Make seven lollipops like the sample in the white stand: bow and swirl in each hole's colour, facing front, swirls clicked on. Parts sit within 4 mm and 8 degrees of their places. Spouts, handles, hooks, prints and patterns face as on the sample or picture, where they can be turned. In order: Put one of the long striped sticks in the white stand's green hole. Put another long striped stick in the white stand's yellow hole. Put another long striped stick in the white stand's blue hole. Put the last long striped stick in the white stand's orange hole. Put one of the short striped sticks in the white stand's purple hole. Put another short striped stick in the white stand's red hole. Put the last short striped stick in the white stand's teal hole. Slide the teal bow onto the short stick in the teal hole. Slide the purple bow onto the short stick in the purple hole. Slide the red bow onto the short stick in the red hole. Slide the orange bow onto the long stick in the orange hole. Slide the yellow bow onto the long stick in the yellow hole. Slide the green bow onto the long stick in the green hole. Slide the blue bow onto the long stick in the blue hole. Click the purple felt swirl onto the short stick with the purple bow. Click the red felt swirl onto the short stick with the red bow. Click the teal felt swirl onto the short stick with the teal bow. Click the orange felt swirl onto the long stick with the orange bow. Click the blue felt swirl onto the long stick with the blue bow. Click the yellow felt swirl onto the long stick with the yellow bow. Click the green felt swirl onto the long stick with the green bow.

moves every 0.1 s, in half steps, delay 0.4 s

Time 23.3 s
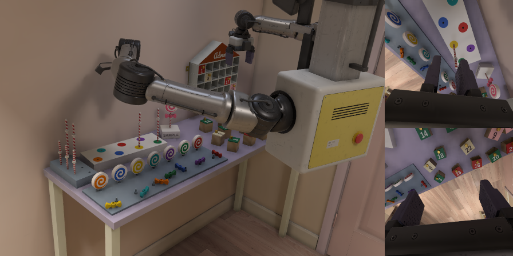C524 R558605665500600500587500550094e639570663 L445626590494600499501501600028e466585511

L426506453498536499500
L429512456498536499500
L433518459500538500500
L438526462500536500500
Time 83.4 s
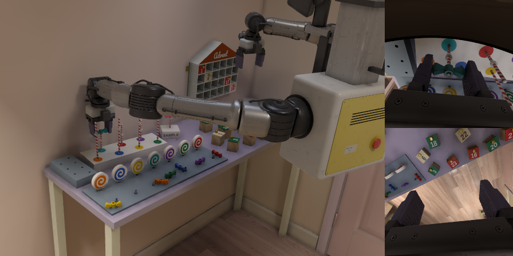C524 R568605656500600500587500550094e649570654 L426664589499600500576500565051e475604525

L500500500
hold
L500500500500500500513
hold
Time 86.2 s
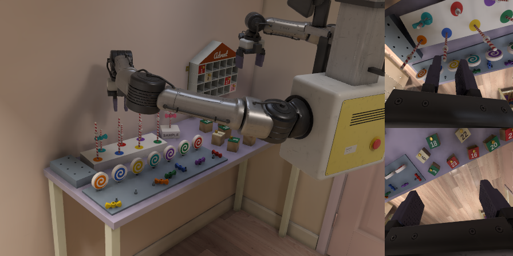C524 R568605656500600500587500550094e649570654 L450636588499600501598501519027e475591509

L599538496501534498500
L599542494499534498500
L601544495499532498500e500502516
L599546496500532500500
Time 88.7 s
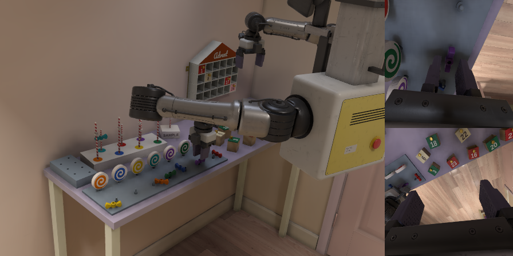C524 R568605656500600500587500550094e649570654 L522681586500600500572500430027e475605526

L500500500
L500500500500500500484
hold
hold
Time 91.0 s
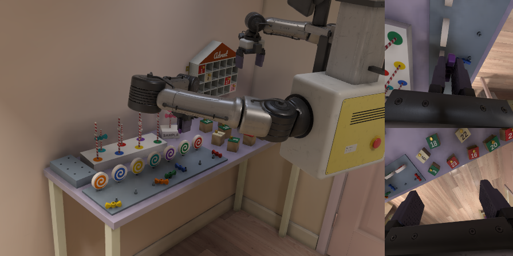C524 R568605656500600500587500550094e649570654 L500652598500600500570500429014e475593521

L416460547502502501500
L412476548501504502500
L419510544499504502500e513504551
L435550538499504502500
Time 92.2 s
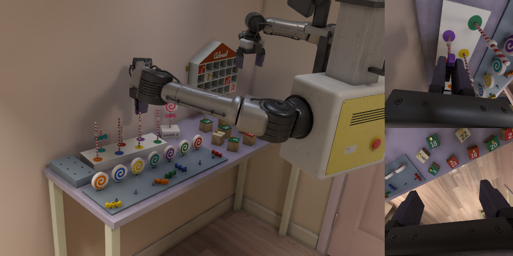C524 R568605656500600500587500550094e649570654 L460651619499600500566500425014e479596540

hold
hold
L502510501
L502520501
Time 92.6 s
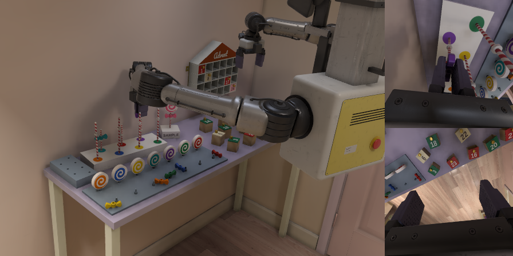C524 R568605656500600500587500550094e649570654 L460653619499600500565500424014e479597540

L502520501
L502516501
L500520500e501502504
L500526500
L500534500501500498500
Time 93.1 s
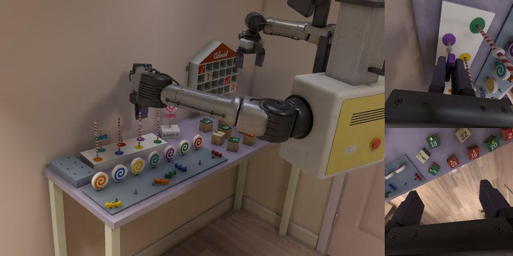C524 R568605656500600500587500550094e649570654 L461656619500600500565500424014e479598540

L500542500
L500536500
L502522501
hold
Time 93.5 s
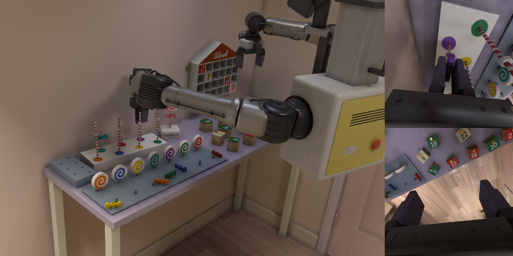C524 R568605656500600500587500550094e649570654 L461661619500600500565500424014e479600541

L500502500
hold
hold
L500500500501502498514
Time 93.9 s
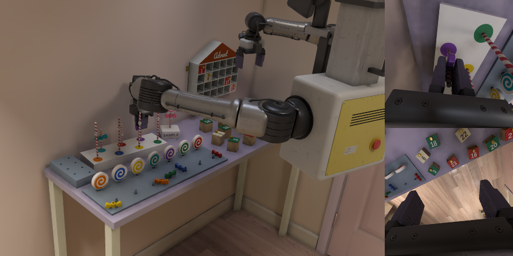C524 R568605656500600500587500550094e649570654 L461667619500600500565500424014e479603541

hold
L500500500500500500500
L500500500
hold
hold
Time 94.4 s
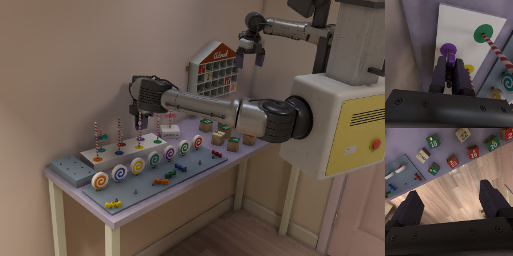C524 R568605656500600500587500550094e649570654 L461667619501600501565500424014e479603541

L500492500
L500480500
L500464500
L500450500
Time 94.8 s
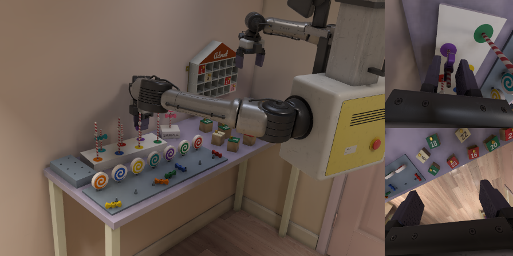C524 R568605656500600500587500550094e649570654 L461667619501600500565500424028e479603541

L500446500e501468498
L498456499e501474498
L500452500500500500536
L502436499500498500500
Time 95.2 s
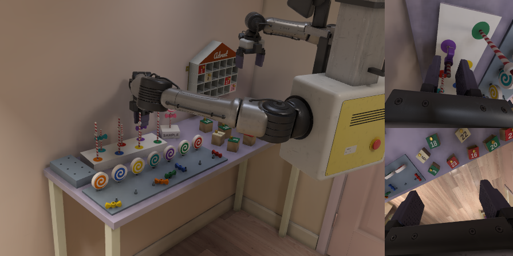C524 R568605656500600500587500550094e649570654 L461660619501600500565500424028e479600540

L511418499
L520410495
L541416493498498499500e504456487
L566434487498496499500
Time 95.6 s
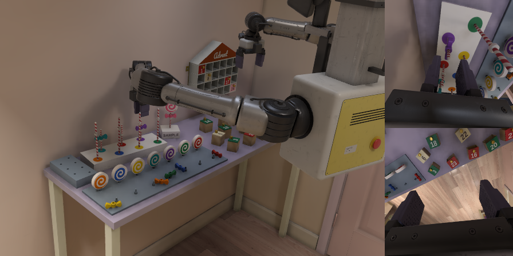C524 R568605656500600500587500550094e649570654 L461648619501600501565500424028e479594539

L583466484
L592502482500498500500
L594528482500498500500
L592546484500498500500e497506495
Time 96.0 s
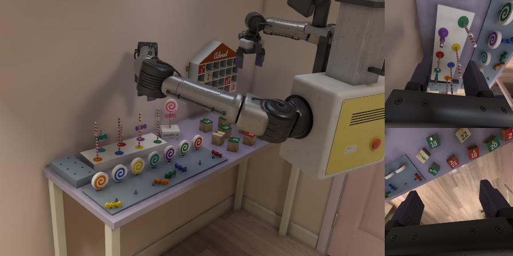C524 R568605656500600500587500550094e649570654 L470630617501600500567500425063e479586536

L587556485e499510504
L585560486501498498500e500514508
L583564486
L581564485498498499500
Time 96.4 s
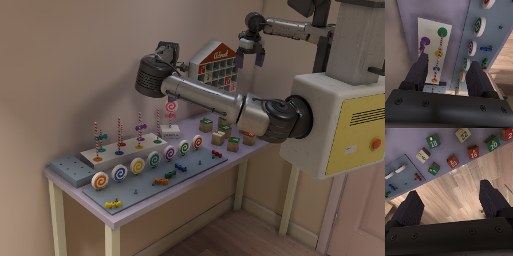C524 R568605656500600500587500550094e649570654 L490634614500600500568501426064e479586533

L579564485498498499500
L578564486
L579564485501498498500
L579566485e512520539
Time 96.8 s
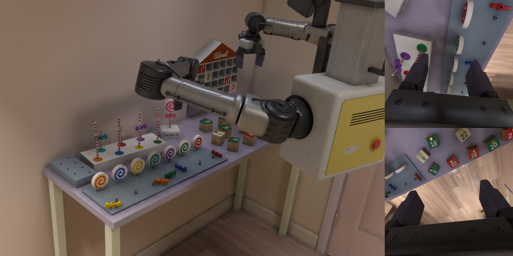C524 R568605656500600500587500550094e649570654 L508648611500600500569500427064e479589536

L575566485e514522541
L570564486500498500500
L561558490
L543548493
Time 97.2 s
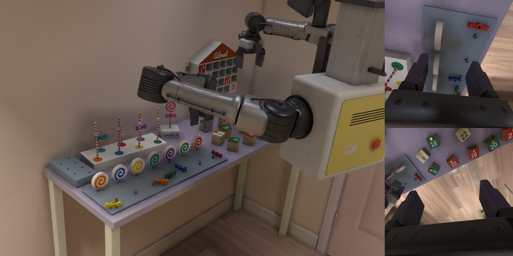C524 R568605656500600500587500550094e649570654 L525662608500600500570500428064e480595543

L524532496
L509516498
L501508498
hold
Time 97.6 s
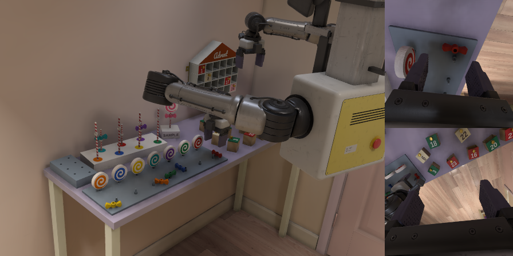C524 R568605656500600500587500550094e649570654 L538674606500600500570500429064e483601552

L500500500
hold
hold
L500506500
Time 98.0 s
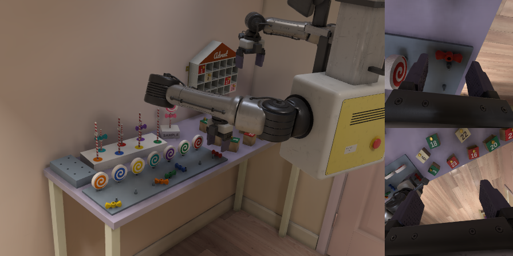C524 R568605656500600500587500550094e649570654 L539677606500600500570500429064e484603552

L500516500
L502532501
L502540501
L500534500
L498522499
L498512499
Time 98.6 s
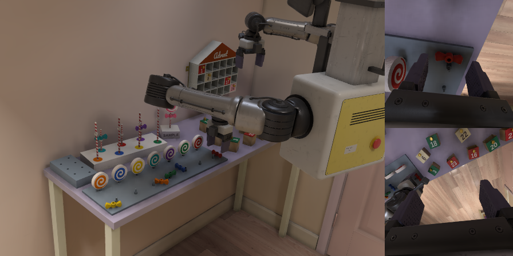C524 R568605656500600500587500550094e649570654 L539679606500600500570500429064e484605553

hold
hold
L500498500500500500484
hold
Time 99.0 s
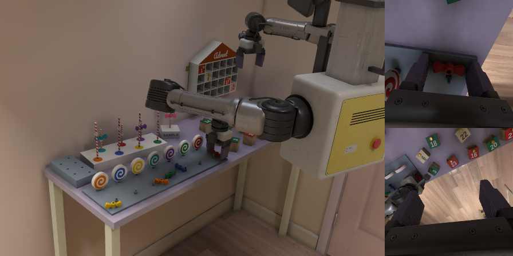C524 R568605656500600500587500550094e649570654 L539686606500600500570500429064e485608554

L500500500
hold
hold
hold
L500500500500500500496
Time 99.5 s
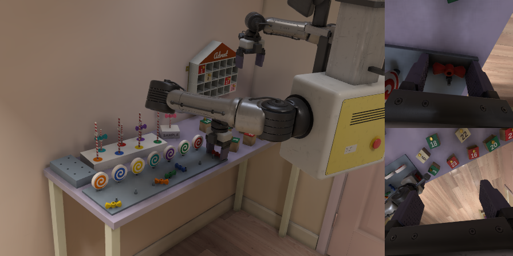C524 R568605656500600500587500550094e649570654 L539686606500600500570500429055e485608554

L500494500
L500484500
L500472500e498476499
L498460501
L487446501500492500500
L469434500500480500500
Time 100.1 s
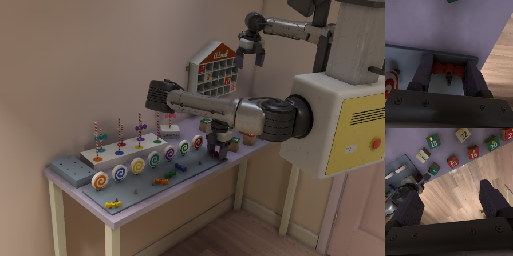C524 R568605656500600500587500550094e649570654 L539685606500600500570500429051e484607553

L446430500500472500500
L427430501500468500500
L415436499499466502500
L411440500499466502500e482470443
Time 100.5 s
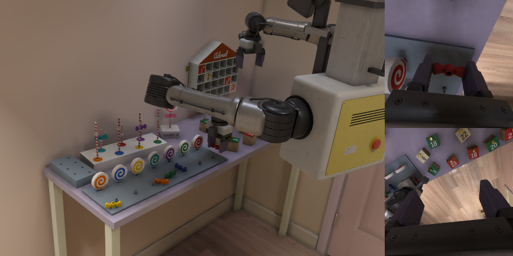C524 R568605656500600500587500550094e649570654 L537675606500600500574500432051e483600550

L409446500500466500500e486474446
L406448501500466500500e489480451
L404450501500466500500e491486456
L402452500499466502500e494486463
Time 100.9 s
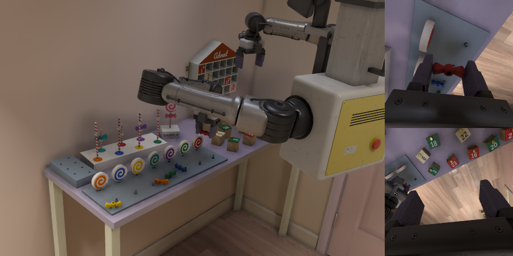C524 R568605656500600500587500550094e649570654 L521660606500600500588500452051e478594537

L402454500499466502500e496488470
L402454500500466500500e498488479
L402458500500466500500
L402462502499466502500
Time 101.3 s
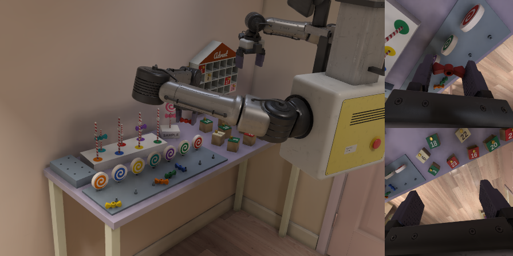C524 R568605656500600500587500550094e649570654 L500649605500600500597500476051e476590527

L404470501499464502500
L407478499501464502500
L413488501501462502500
L419498500500462500500e503496518
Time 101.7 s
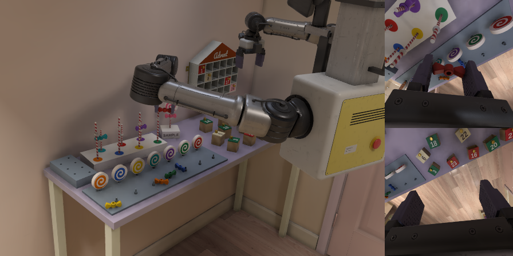C524 R568605656500600500587500550094e649570654 L479639605500600500600500502051e476588523

L427510501500464500500
L435522501499464502500
L448544502499464502500
L458560501501466502500
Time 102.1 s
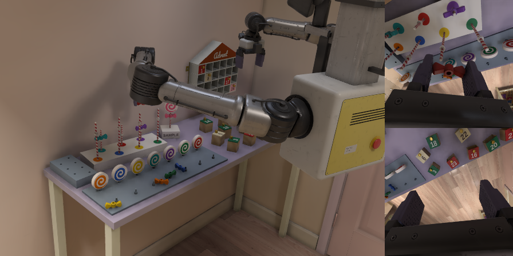C524 R568605656500600500587500550094e649570654 L459635604500600500595500530051e476588525

L473566501501470502500
L487562501500478500500
L496544501500488500500
L500524500
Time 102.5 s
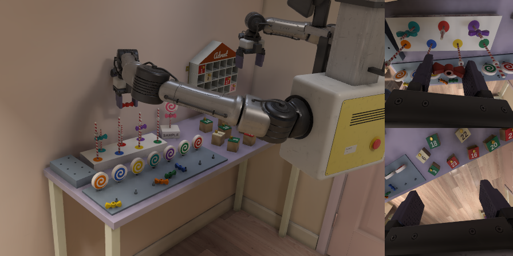C524 R568605656500600500587500550094e649570654 L446642604500600500584500554051e477592529

L500510500
L500504500
hold
hold
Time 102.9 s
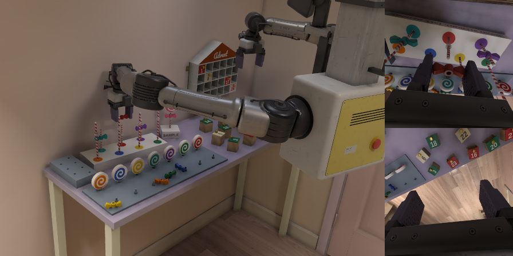C524 R568605656500600500587500550094e649570654 L443653604499600500575501566051e476597530

hold
L498510499
L496520499
L498520499e501500502
L500516500
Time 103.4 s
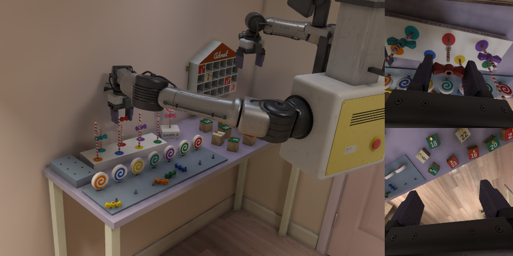C524 R568605656500600500587500550094e649570654 L443654604499600500576501566051e476597530

L500518500
L500528500
L500536500501500498500
L500542500
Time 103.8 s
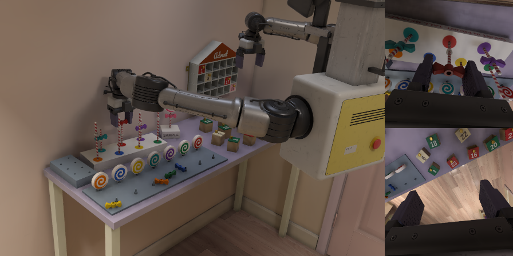C524 R568605656500600500587500550094e649570654 L443658604499600500576501565051e476597531

L500534500
L500522500
hold
L500502500
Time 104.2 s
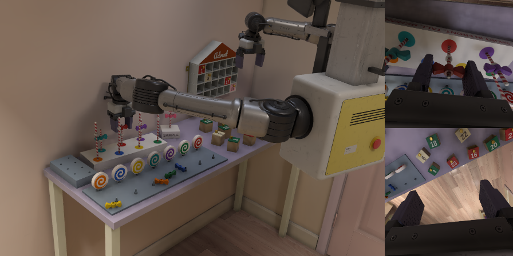C524 R568605656500600500587500550094e649570654 L443665604500600500576500565051e476601531

hold
hold
hold
hold
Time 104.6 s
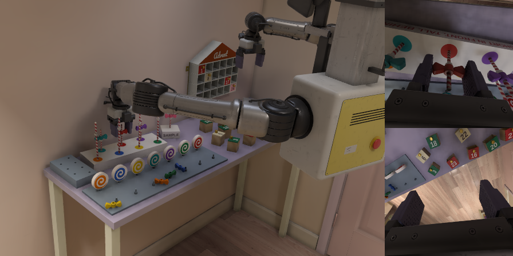C524 R568605656500600500587500550094e649570654 L443668604500600500576500565051e476603532

L500500500500500500513
hold
hold
hold
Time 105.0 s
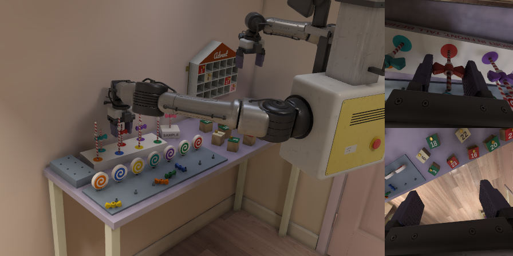C524 R568605656500600500587500550094e649570654 L443668604500600500576500565051e476603532

hold
hold
L500494500
L500480500
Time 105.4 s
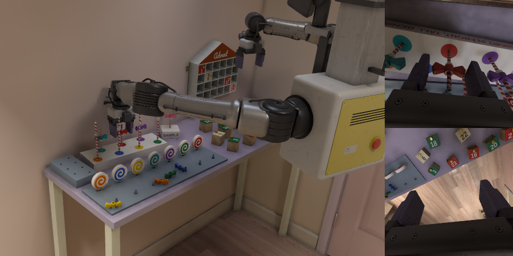C524 R568605656500600500587500550094e649570654 L443668604500600500576500565064e476603532

L500464500
L500450500
L500448500
L500454500e501476496
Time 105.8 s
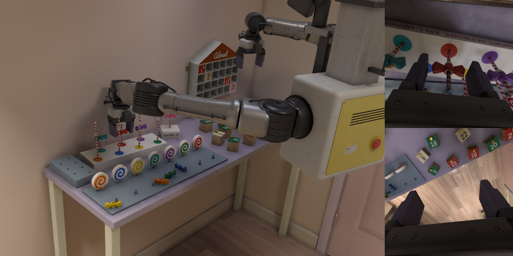C524 R568605656500600500587500550094e649570654 L443666604500600500576500565064e476602531

L501452498500504500500e502472494
L504436495500510500500
L513424485500516500500
L523420471500522500500
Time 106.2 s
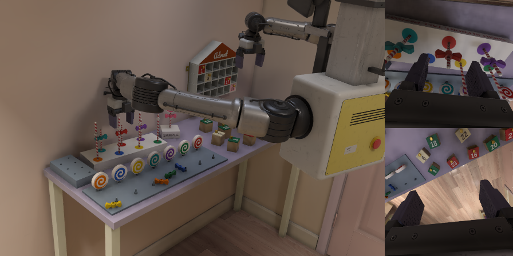C524 R568605656500600500587500550094e649570654 L443656604500600500576500566064e476597530

L536434452500526500500
L552460433498528499500
L561490423498526499500e494498409
L561512421499524498500
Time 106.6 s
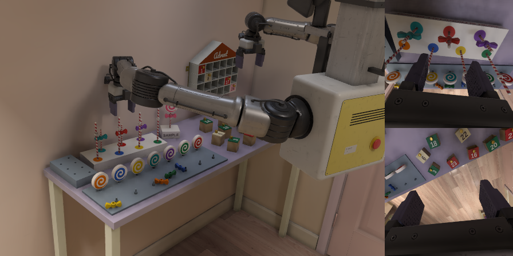C524 R568605656500600500587500550094e649570654 L446640601499600501583500556064e476591524

L561528423499522498500
L560538425500520500500
L558544427500518500500
L556548426499518498500
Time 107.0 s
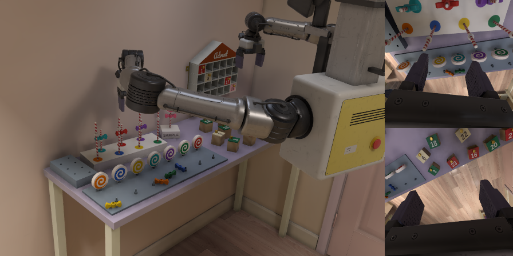C524 R568605656500600500587500550094e649570654 L458636586499600501592500539064e475590505

L555552430499518498500
L554556434499518498500
L551564437498518499500
L546570440500520500500
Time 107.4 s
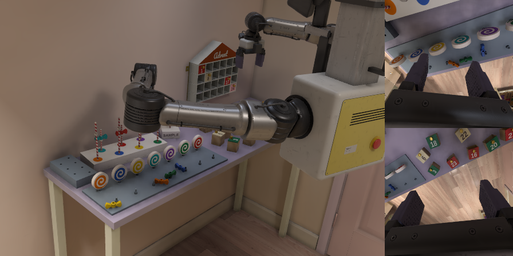C524 R568605656500600500587500550094e649570654 L471645570499600501597500525064e477597488

L539574450500518500500
L532580461500518500500
L521576475501514498500
L510560486501510498500
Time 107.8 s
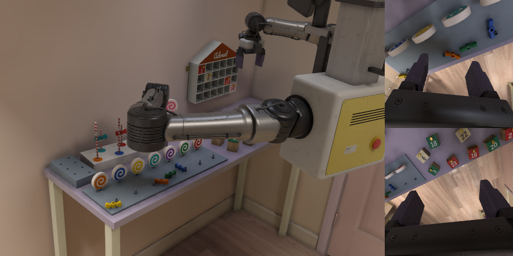C524 R568605656500600500587500550094e649570654 L482658556500600500599500511064e481604475

L504540495500506500500
L501520498
L500508500
hold
